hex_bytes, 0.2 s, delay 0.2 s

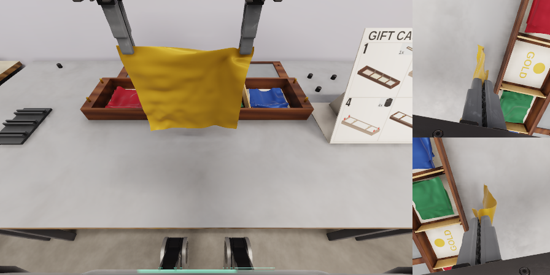R 72 128 313, 0 100 0, 0 0 -100, 2. L -144 129 314, 0 100 0, 0 0 100, 2. Base. Head 0 52. Camera 408, 0 79 62, 100 0 0

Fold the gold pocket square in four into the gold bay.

8097D08CA800800800F6F80782C8CA800800800FC1800800800800800
